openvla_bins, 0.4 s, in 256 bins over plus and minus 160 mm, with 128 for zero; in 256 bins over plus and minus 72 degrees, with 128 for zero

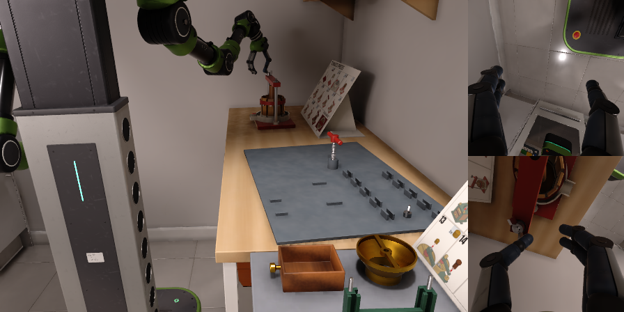R 122 -414 1688, 4 93 36, -89 20 -42, 41, tips 0 -29 145, 12 29 147, -12 29 147. L -616 151 1334, 4 78 62, 1 62 -78, 126, tips 0 75 145, 12 -74 147, -12 -74 147. Base. Camera 1339, -4 -93 -36

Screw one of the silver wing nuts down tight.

135 126 95 128 130 129 65 128 141 127 128 125 128 128 124 128 129 128 129 128 128 128 255 128 128 128 128 128 128 128 128 128 128 128 128
